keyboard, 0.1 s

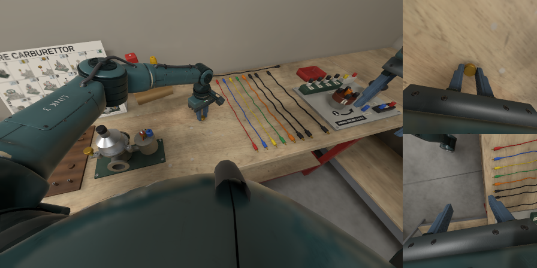R 364 216 212, 0 100 -1, -32 1 95, 75. L 4 497 478, 1 100 0, -77 1 -64, 25. Base. Head 8 53. Camera 1318, 0 80 60, 100 0 0

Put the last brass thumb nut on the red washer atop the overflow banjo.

L> a2 r10 s1 x24
